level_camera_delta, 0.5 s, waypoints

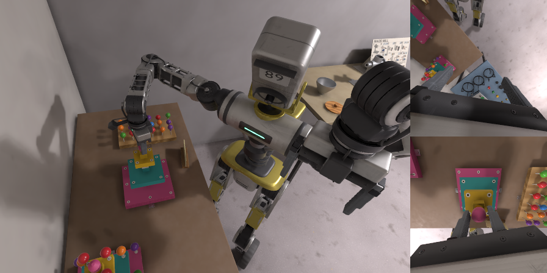R -185 704 615, 0 100 0, -51 0 86, 39. L 235 356 237, 0 100 0, 80 0 -60, 110. Base. Camera 962, 6 71 70, 100 -9 0

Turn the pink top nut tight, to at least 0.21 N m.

R500500500500479500461 L500501500
